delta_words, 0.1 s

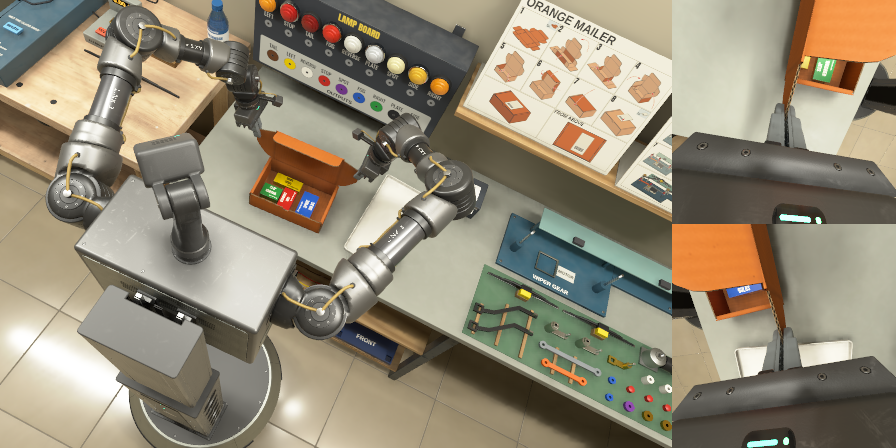R 291 1195 795, -23 97 10, 36 -1 93, 2. L -15 1197 911, 25 97 -7, -36 2 -93, 2. Base. Camera 1369, 16 88 46, 98 -18 0

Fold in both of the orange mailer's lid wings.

R left 4 down 1 near 5 cw 7 close 2 L left 2 near 7 ccw 7 close 2 B500500500
